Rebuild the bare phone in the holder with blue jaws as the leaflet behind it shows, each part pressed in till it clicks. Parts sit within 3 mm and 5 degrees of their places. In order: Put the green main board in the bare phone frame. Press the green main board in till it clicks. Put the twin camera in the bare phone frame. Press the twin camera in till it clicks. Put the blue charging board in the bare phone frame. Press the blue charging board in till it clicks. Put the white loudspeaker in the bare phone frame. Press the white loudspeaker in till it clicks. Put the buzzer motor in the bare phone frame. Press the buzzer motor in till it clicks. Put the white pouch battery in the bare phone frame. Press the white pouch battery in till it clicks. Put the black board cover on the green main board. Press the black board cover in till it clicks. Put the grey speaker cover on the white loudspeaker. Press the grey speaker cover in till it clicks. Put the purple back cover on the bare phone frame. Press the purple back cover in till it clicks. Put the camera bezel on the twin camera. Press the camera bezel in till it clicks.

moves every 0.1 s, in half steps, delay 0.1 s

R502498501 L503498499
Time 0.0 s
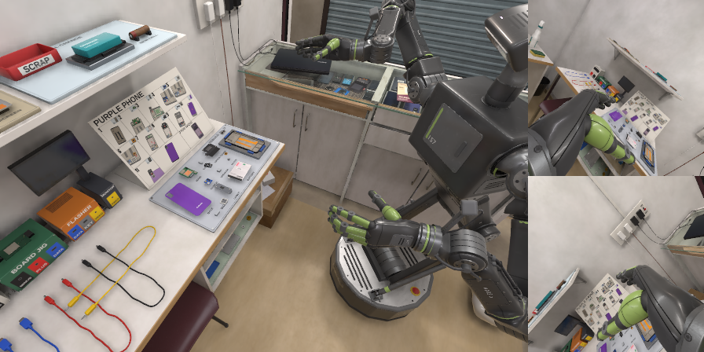C549 R534593462406513467468504595096t515488623i521606624m504606625r487607622l472604602e619578519 L550624338452518586588511546096t515512623i521394624m504394625r487393622l472396602e647671288

L511498488
L526498471
L542498449
L554498433
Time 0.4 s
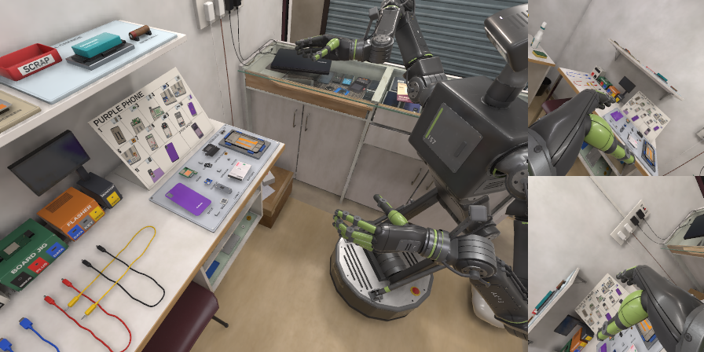C549 R533593462406514467468504595096t515488623i521606624m504606625r487607622l472604602e619579519 L553624333453518586588511546096t515512623i521394624m504394625r487393622l472396602e650670286

L561498425e573498497
R503498499 L562498424e563510510
L560498423e550518517
L560498423
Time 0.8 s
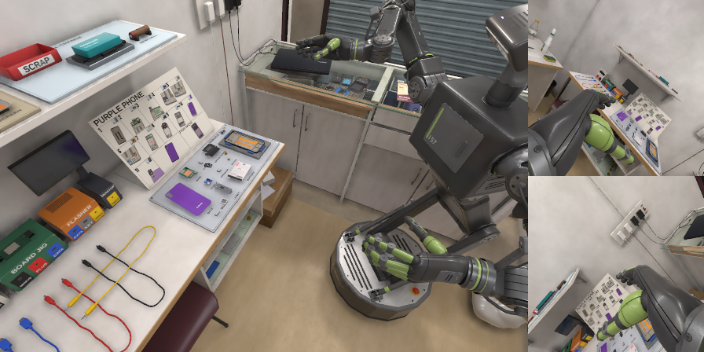C549 R534593462406513467468504595096t515488623i521606624m504606625r487607622l472604602e619578519 L566624317452518586588511546096t515512623i521394624m504394625r487393622l472396602e666670285

L562498424
L562500424
L556500430
L547498439
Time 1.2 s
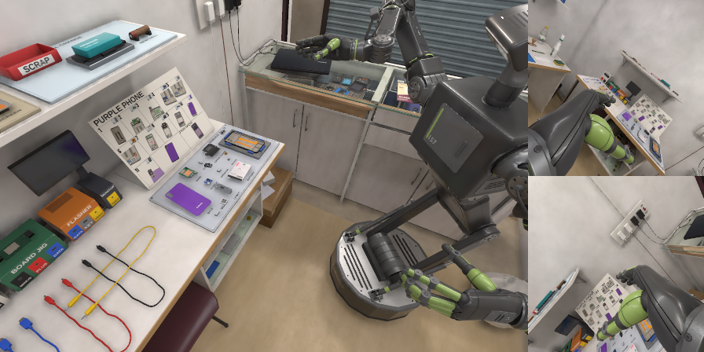C549 R534593462406513467468504595096t515488623i521606624m504606625r487607622l472604602e619578519 L579624301452518586588511547096t515512623i521394624m504394625r487393622l472396602e673673289

L530500459
L513500484
hold
hold
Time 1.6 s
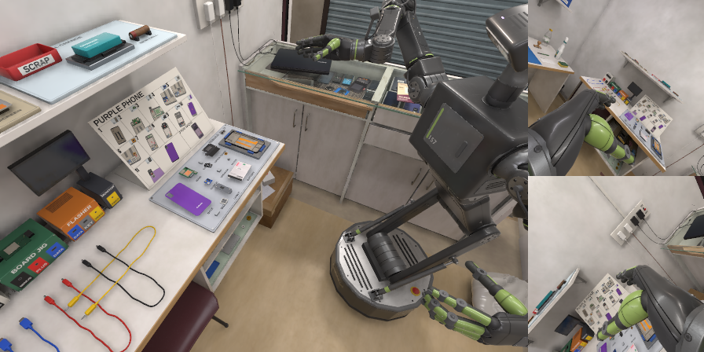C549 R534593462406513467468504595096t515488623i521606624m504606625r487607622l472604602e619578519 L584624294452518586588511546096t515512623i521394624m504394625r487393622l472396602e675674290

hold
hold
L499498502
L499496502
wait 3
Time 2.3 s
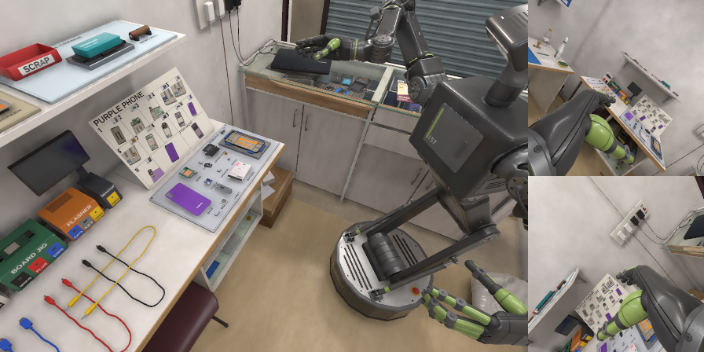C549 R534593462406513467468504595096t515488623i521606624m504606625r487607622l472604602e619578519 L584624294452518586588511546096t515512623i521394624m504394625r487393622l472396602e675674290

Rm500498500
Ri498500500m500481499r500489501l500498501
Ri496500500m500456485r500458494l502476507
Ri495500500m502446462r502437467l506446496
Rm502460457r503451448l507440468
Ri498500500m502483470l505463455
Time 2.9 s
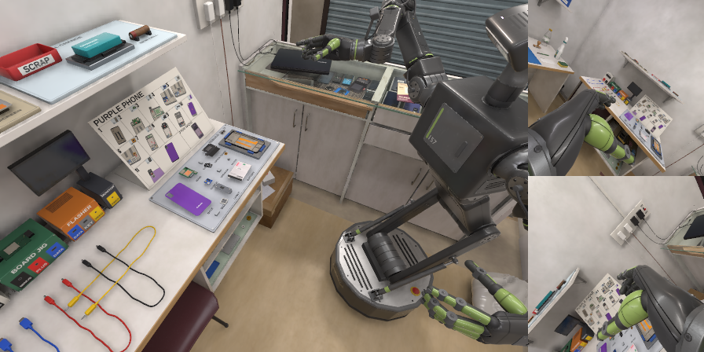C549 R534593462406513467468504595080t515488623i517606624m504560608r488561612l474575609e619578519 L584624294452518586588511546096t515512623i521394624m504394625r487393622l472396602e675674290

Rl501490466
Rm500499494l500500486
Rm500500495r500500495l500501494
R500494500 L499494502
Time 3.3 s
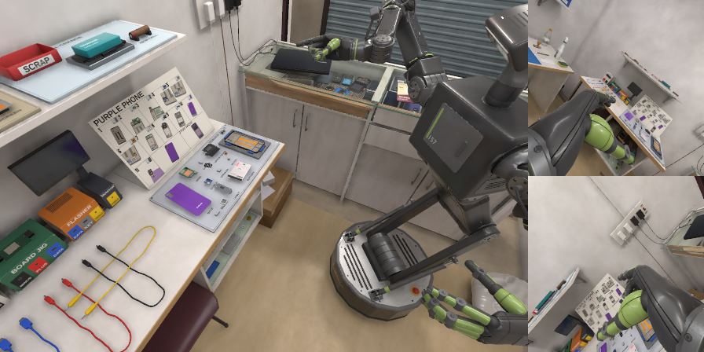C549 R534593462406513467468504595072t515488623i515605624m506543578r490540571l478538563e619578519 L584624294452518586588511546096t515512623i521394624m504394625r487393622l472396602e675674290

R500480500e500482500 L499480502e500482500
R501464503e500466500 L500464500e501466503
R501460503e499460502 L500460500e501460503
R499474502e498472499 L499474502e501474503
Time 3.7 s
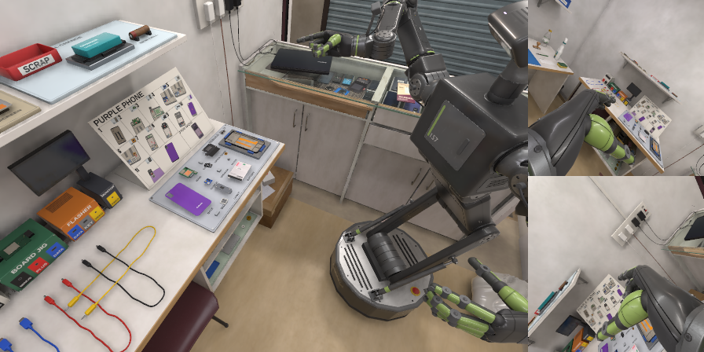C549 R534588462406513467468504595072t515488623i515606624m506543574r490540566l479539560e619575519 L584619294452518586588511546096t515512623i521394624m504394625r487393622l472396602e675670289

Re498488499 L501488503e502490501
L502496501e502498501
hold
hold
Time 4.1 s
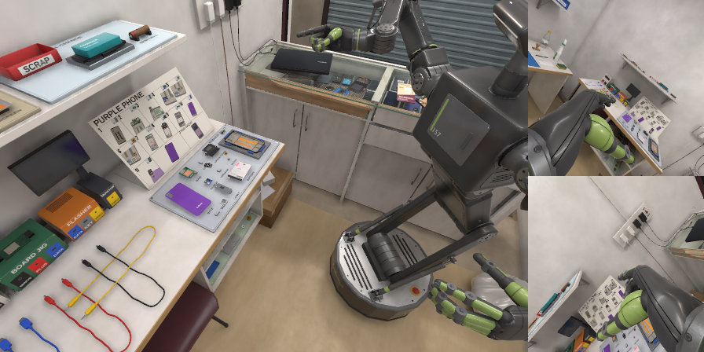C549 R534585462406513467468504595072t515488623i515606624m506543574r490540566l479539560e619571519 L584616294452518586588511546096t515512623i521394624m504394625r487393622l472396602e675666290

hold
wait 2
R499504502497498496500
R499510502495498493500
R499516502494498490500
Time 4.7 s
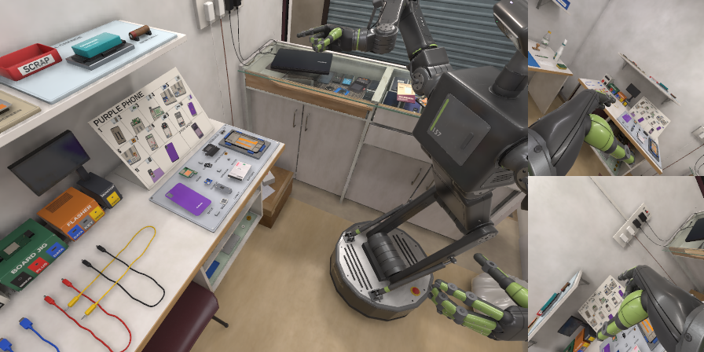C549 R534586462407514467467505594072t515488623i515606624m506543574r490540566l479539560e619571520 L584616294452518586588511546096t515512623i521394624m504394625r487393622l472396602e675666290

R500520500491496486500e508506506
R498526499489492483500e510510507
R499530497486490479500e512512511
R503532495482490477500e508516511
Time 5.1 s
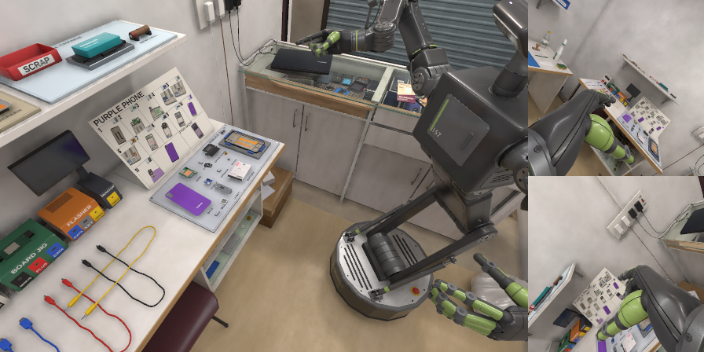C549 R534591462410521463465514593072t515488623i515606624m506543574r490540566l479539560e620573521 L584616294452518586588511546096t515512623i521394624m504394625r487393622l472396602e675666290

R505536489481488477500e507518513
R506536483476486476500e509520514
R509534478471482474500e509524514
R513528471466480474500e508526515
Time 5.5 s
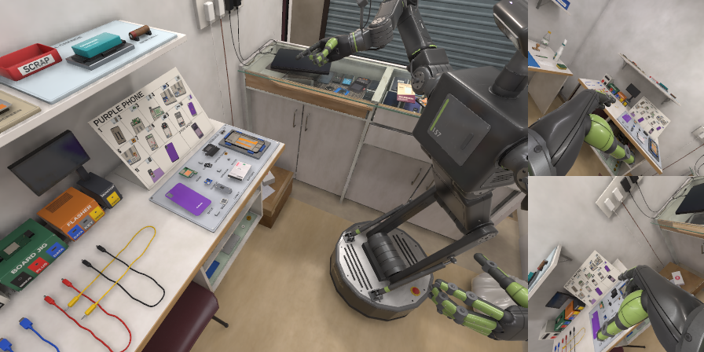C549 R535599459418530451461534586072t515488623i515606624m506543574r490540566l479539560e622577524 L584616294452518586588511546096t515512623i521394624m504394625r487393622l472396602e675666290

R516522463461478475500e508528515
R518514455456476475500e507532517
R520500452453474478500e505534516
R524484449448474482500e505536516
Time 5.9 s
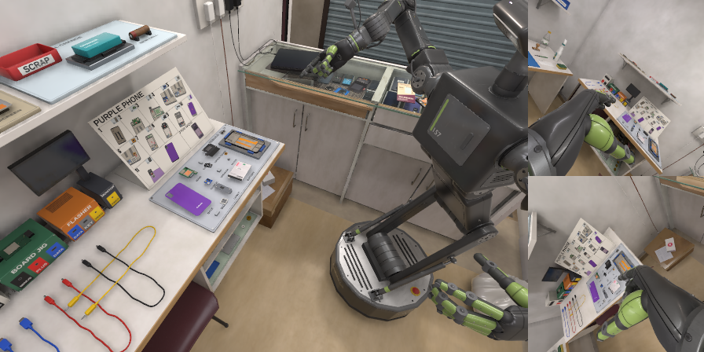C549 R539604450433527431459564565072t515488623i515606624m506543574r490540566l479539560e624583527 L584616294452518586588511546096t515512623i521394624m504394625r487393622l472396602e675666290

R524468449440474485500e505538516
R522452453437474488500e502540514
R518434460433476490500e499544515
R515418472428478492500e498544513
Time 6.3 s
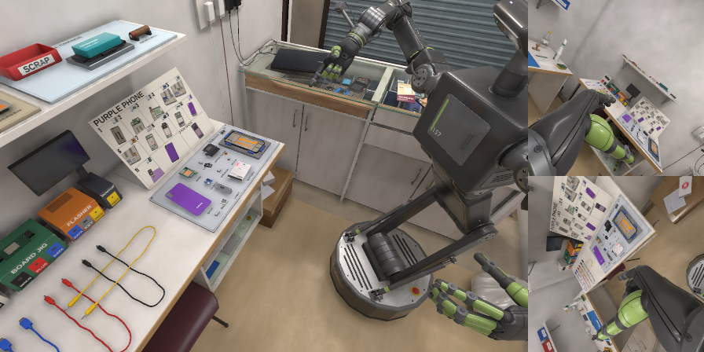C549 R544597438451500413460588524072t515488623i515606624m506543574r490540566l479539560e625590530 L584616294452518586588511546096t515512623i521394624m504394625r487393622l472396602e675666290

R509406487424482495500e496546512
R504396505421488496500e493548510
R493392526417492496500e487550507
R483394545417496496500e486550506
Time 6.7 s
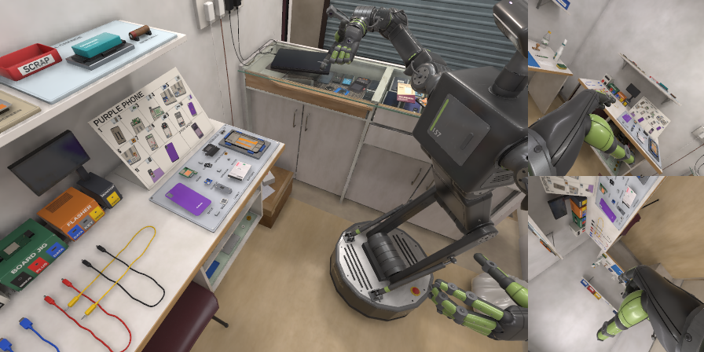C549 R547576434461454420465588467072t515488623i515606624m506543574r490540566l479539560e624599532 L584616294452518586588511546096t515512623i521394624m504394625r487393622l472396602e675666290

R472402567417502491500e481548502
R462416582419506488500e479548501
R453436593421510482500
R442460600424514477500
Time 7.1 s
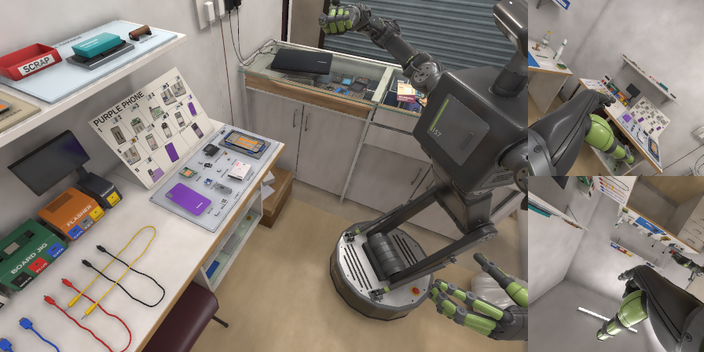C549 R541553449456419461469554422072t515488623i515606624m506543574r490540566l479539560e620609533 L584616294452518586588511546096t515512623i521394624m504394625r487393622l472396602e675666290

R435484601427516472500e471542494
R428510596433516464500e467538490
R427536582439514457500e466534487
R429558565446510452500e468536488
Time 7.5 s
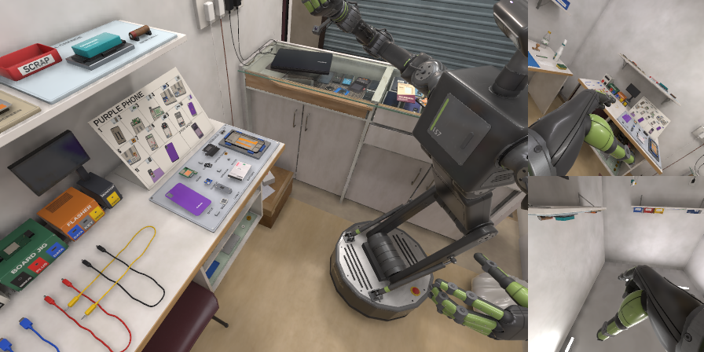C549 R526548472436424512467514407072t515488623i515606624m506543574r490540566l479539560e615618532 L584616294452518586588511546096t515512623i521394624m504394625r487393622l472396602e675666290

R432574546452506449500e465530484
R438588524459502445500e464524482
R446594504465498441500e464520482
R456602484472492441500e466518483
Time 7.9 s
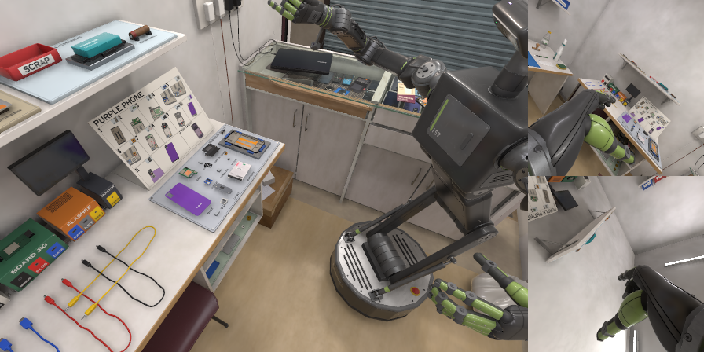C549 R510565484415462537462494408072t515488623i515606624m506543574r490540566l479539560e607624528 L584616294452518586588511546096t515512623i521394624m504394625r487393622l472396602e675666290

R468606470477488439500e464518479
R480608460478484437500e464514477
R489614456479482435500
R496622460479484431500
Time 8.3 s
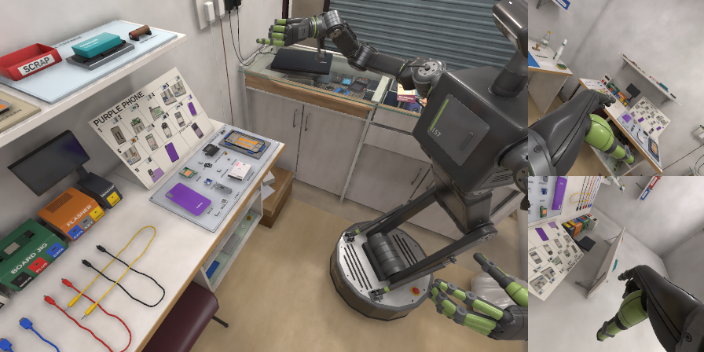C549 R501589478406510533467493406072t515488623i515606624m506543574r490540566l479539560e600628524 L584616294452518586588511546096t515512623i521394624m504394625r487393622l472396602e675666290

R506624462480486429500
R517622466481488427500e475506483
R525616473481490427500e477504484 L502498501
R534602477482492430500e480504485
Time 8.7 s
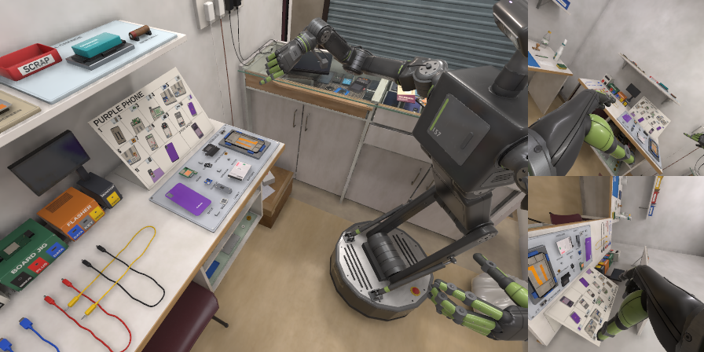C549 R502619469423561518474496404072t515488623i515606624m506543574r490540566l479539560e594630520 L584616294452518586588511546096t515512623i521394624m504394625r487393622l472396602e675666290

R542588479484492435500e482502486
R544570480487492442500e484502487
R545556483489492447500e484502487
R541542485492494455500e486502488
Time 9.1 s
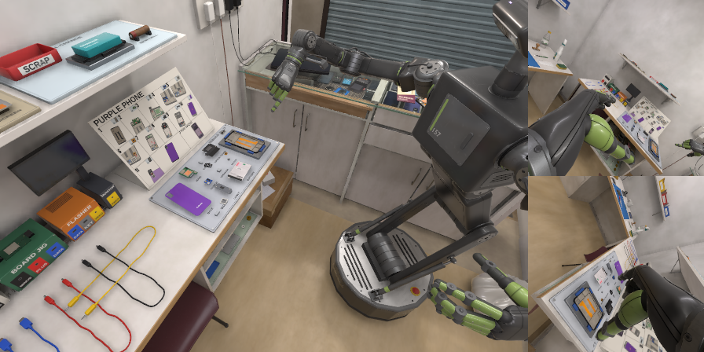C549 R511640464460591506478497402072t515488623i515606624m506543574r490540566l479539560e591630517 L584616294452518586588511546096t515512623i521394624m504394625r487393622l472396602e675666290

R538530488492494462500e489504490
R533522492494494468500e490498493
R528516494495496475500
R521510495497496480500
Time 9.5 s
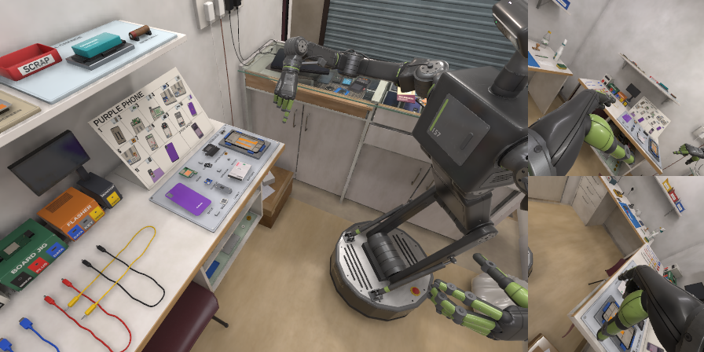C549 R519648462486599500482497402072t515488623i515606624m506543574r490540566l479539560e588631515 L584616294452518586588511546096t515512623i521394624m504394625r487393622l472396602e675666290

R515506497497496487500
R507502499499498493500
hold
hold
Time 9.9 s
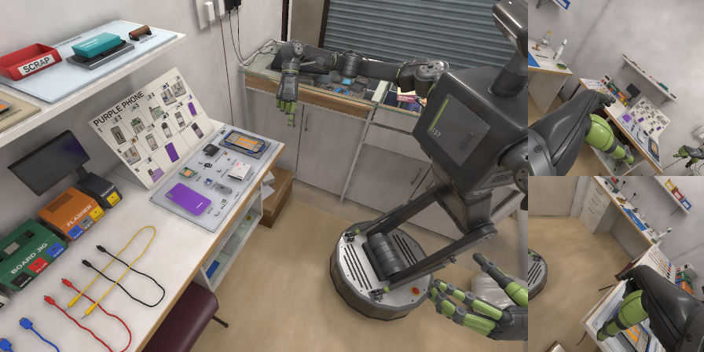C549 R524650461500600498484498401072t515488623i515606624m506543574r490540566l479539560e587631514 L584616294452518586588511546096t515512623i521394624m504394625r487393622l472396602e675666290

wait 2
R504496502
hold
R504496502
hold
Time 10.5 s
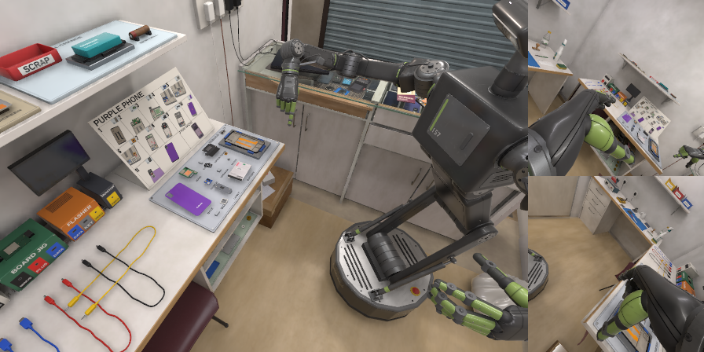C549 R524650461500600498484498401072t515488623i515606624m506543574r490540566l479539560e587631514 L584616294452518586588511546096t515512623i521394624m504394625r487393622l472396602e675666290

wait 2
B502501498
B506504494
B513509489
B520513483
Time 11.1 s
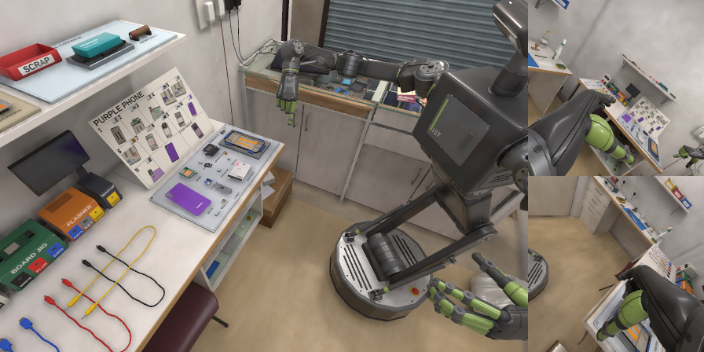C549 R524650461500600498483498401072t515488623i515606624m506543574r490540566l479539560e587631514 L583616294453518586588511546096t515512623i521394624m504394625r487393622l472396602e673666289

B527517478
B532521473
B538525468
B543527463
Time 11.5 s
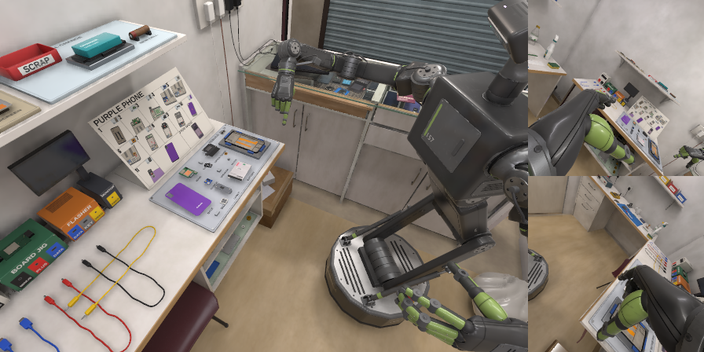C549 R518650461499600498477498403072t515488623i515606624m506543574r490540566l479539560e585631509 L566616290459518589591511540096t515512623i521394624m504394625r487393622l472396602e656666279

B547529459
B551532456
B555534454
B558535451
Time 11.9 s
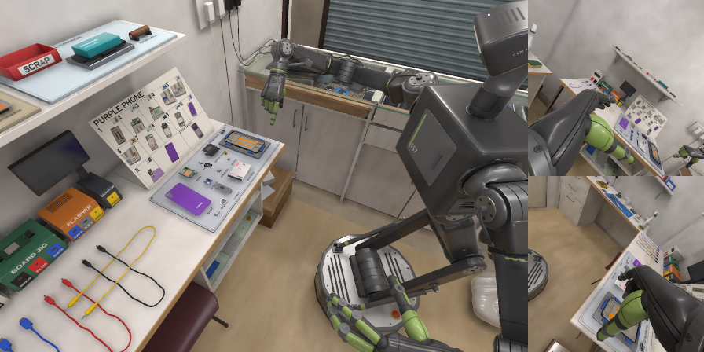C549 R509650461499600498465498406072t515488623i515606624m506543574r490540566l479539560e580631501 L536616286470518594595511529096t515512623i521394624m504394625r487393622l472396602e623666264

B560536449
B561537448
B561538449
B560537449
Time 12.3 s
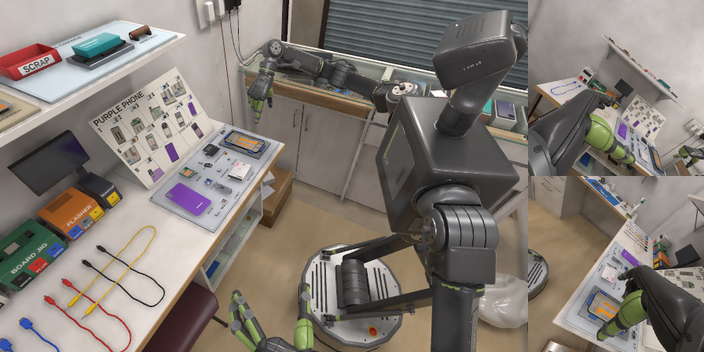C549 R496650463499600498451498413072t515488623i515606624m506543574r490540566l479539560e573631492 L496616286484518597598511514096t515512623i521394624m504394625r487393622l472396602e580666251

B559536450
R504498502 B557535451
B555534453
B551532456
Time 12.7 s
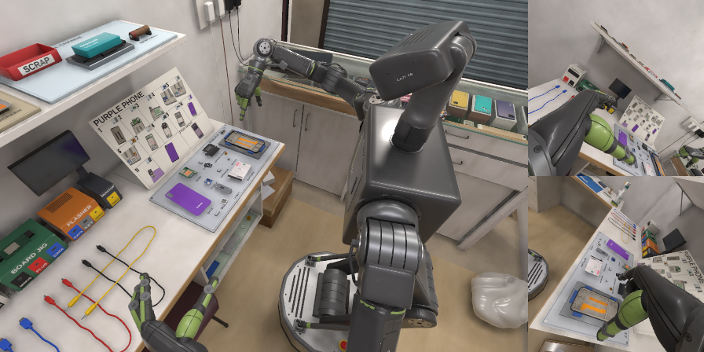C549 R484650467499600498439498421072t515488623i515606624m506543574r490540566l479539560e565631484 L457616292500518598599511498096t515512623i521394624m504394625r487393622l472396602e535666245

B547529460
B543527464
B538524468
B532521472
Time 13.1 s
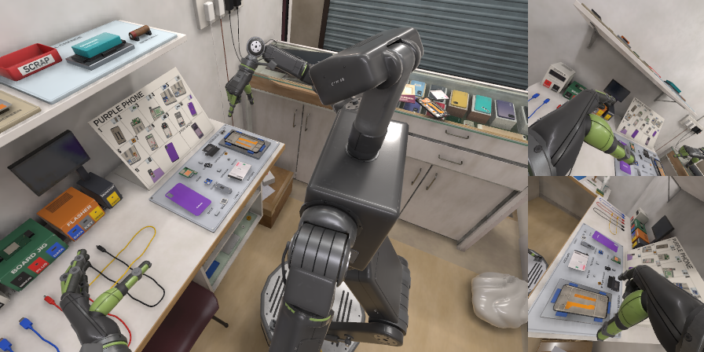C549 R475650472499600498429498429072t515488623i515606624m506543574r490540566l479539560e558631479 L426616301512518598598511486096t515512623i521394624m504394625r487393622l472396602e498666245

B526517477
B520513483
B513508489
B506504494
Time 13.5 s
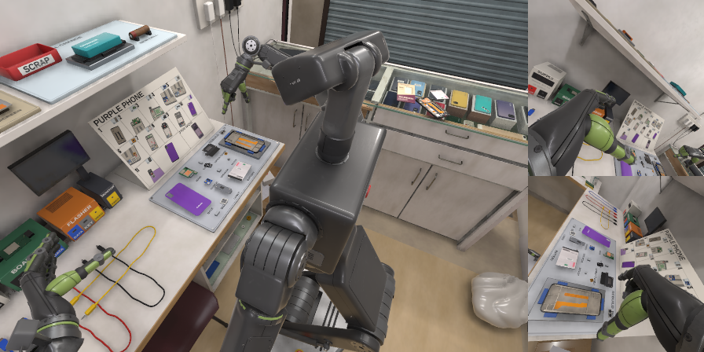C549 R470650475499600499424498434072t515488623i515606624m506543574r490540566l479539560e553631476 L409617309519518597597511479096t515512623i521394624m504394625r487393622l472396602e476666248

hold
hold
hold
hold
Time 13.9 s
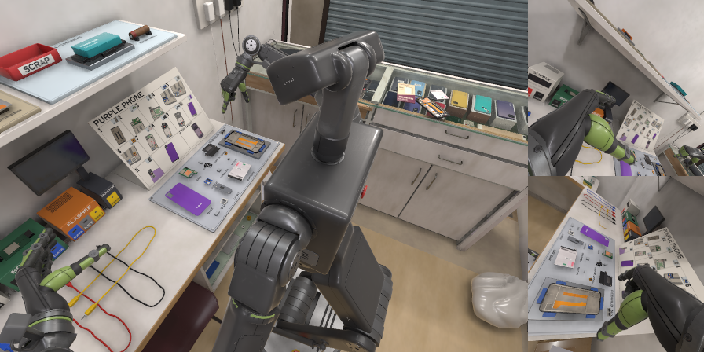C549 R470650476498600499424498435072t515488623i515606624m506543574r490540566l479539560e553631476 L408616310520518596597511478096t515512623i521394624m504394625r487393622l472396602e474666248

hold
hold
hold
hold
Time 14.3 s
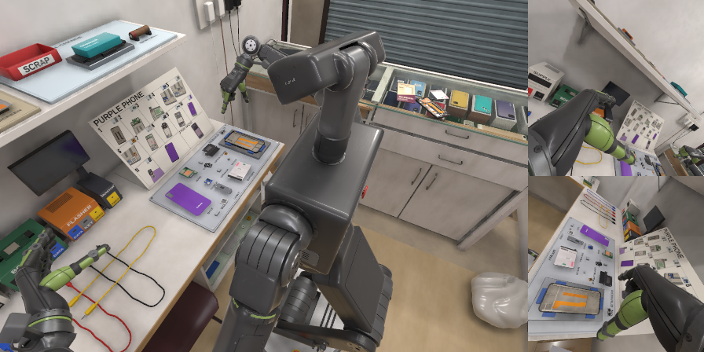C549 R469650476499600498424498435072t515488623i515606624m506543574r490540566l479539560e552631476 L407616310520518596597511478096t515512623i521394624m504394625r487393622l472396602e474666248

R486506479500496500500t500506502i500494502
R465514459500492500500t500512502i500489502
R449524442500488500500t500511501i500488501
R441530431500486500500t500510499i500489497
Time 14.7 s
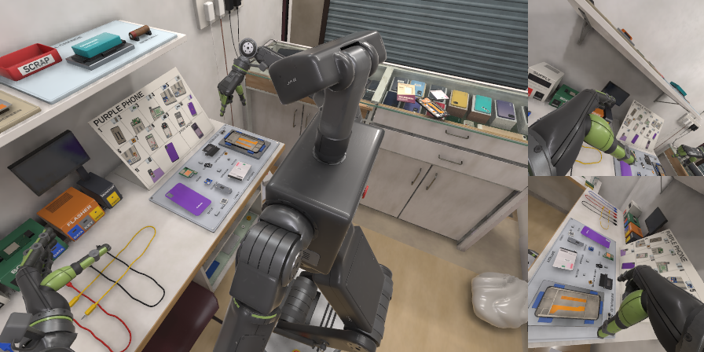C549 R466652472499600498426498433063t515494625i515599626m506543574r490540566l479539560e549632475 L407616310520518596597511478096t515512623i521394624m504394625r487393622l472396602e474666248

R436536427500486500500t500508495i500490491
R436538427500486500500t500510489i501487483
R440540429499486502500t500512484
R440542429501486503500t500505491i500498493
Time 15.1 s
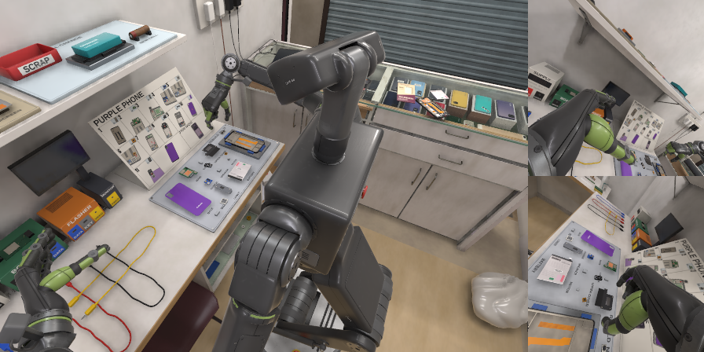C549 R452660457499600498433498426040t516508620i516581616m506543574r490540566l479539560e535638472 L407616310520518596597511478096t515512623i521394624m504394625r487393622l472396602e473666248

R441544431502486501500t500504493i499500498
R441546431500486500500t500502499i500498499r500501499l500500499
R441548431499486502500t500502497i500499499r500501500e440516464
R444550433499486502500t500501500i501498499r500500499
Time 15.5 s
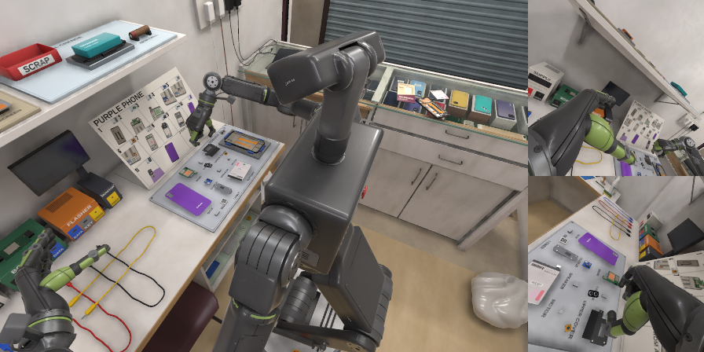C549 R439670442500600498442498419030t516515609i516578608m506543574r490540566l478539560e522643465 L407616310520518596597511478096t515512623i521394624m504394625r487393622l472396602e474666248

R447550437499488502500t500500499i500501500r500500501
R450550440499488502500l501500501
R459542452502490501500
R473528466502494501500
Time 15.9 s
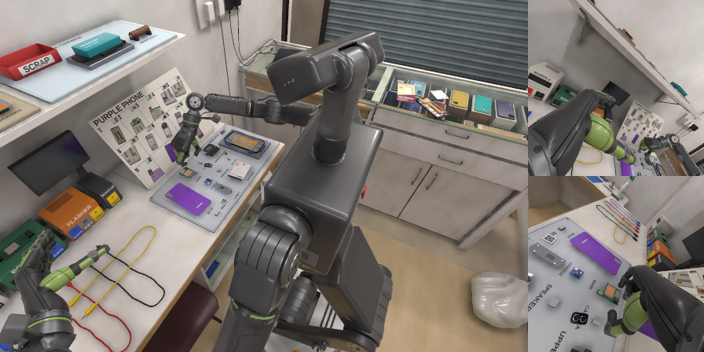C549 R426681428499600498450498413029t516516608i516577608m506543574r490540566l479539559e509646456 L407616310520518596597511478096t515512623i521394624m504394625r487393622l472396602e474666248

R489514483499496502500
hold
hold
R502496501r500500499
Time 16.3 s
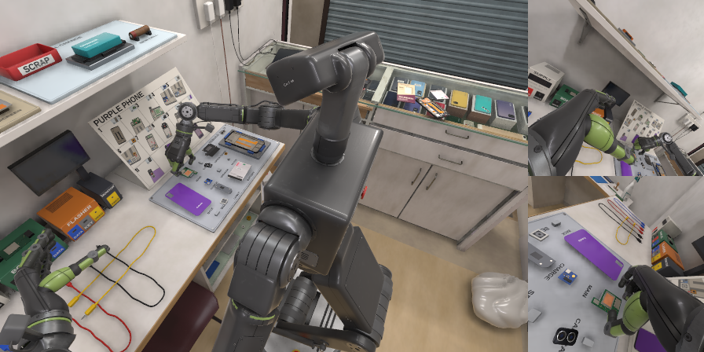C549 R422685423499600498453498412030t516516607i516578608m506543574r490540567l479539560e505647451 L407616310520518596597511478096t515512623i521394624m504394625r487393622l472396602e474666248

L502498501
R503500499
R507512499502502501500
R511526501502504501500
